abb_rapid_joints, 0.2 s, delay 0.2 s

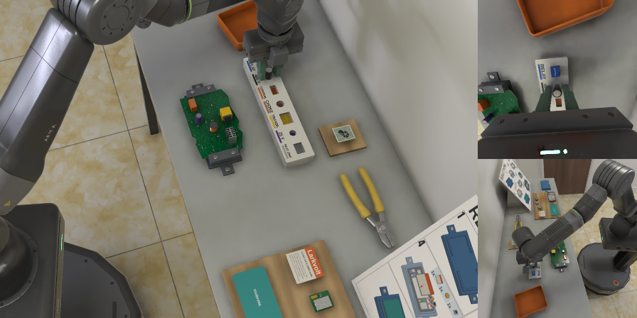R joints -39 57 52 1 72 116, 610 362 41, -2 0 -100, 97 22 -2, 23. Torso joints 376. Camera 446 -437 1091, 7 49 -87, 100 -9 3
MoveAbsJ [-38.8,56.9,52.3,0.7,71.5,115.7], vmax, fine, tool0;
g_MoveTo 23.0;
Set_torso [375.6];

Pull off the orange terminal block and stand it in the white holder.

MoveAbsJ [-39.1,53.4,53.5,0.2,73.0,116.2], vmax, fine, tool0;
